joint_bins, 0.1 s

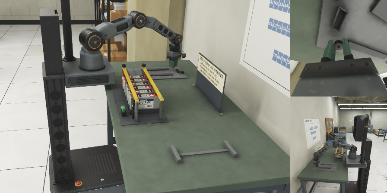R joints -14 66 56 0 58 75, 648 143 45, 0 0 -100, -88 -48 0, 24. Torso joints 579. Base. Camera -170 -1730 739, 28 86 -42, 95 -30 4

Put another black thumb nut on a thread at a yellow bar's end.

130 117 141 128 126 121 0 128 128 128 128
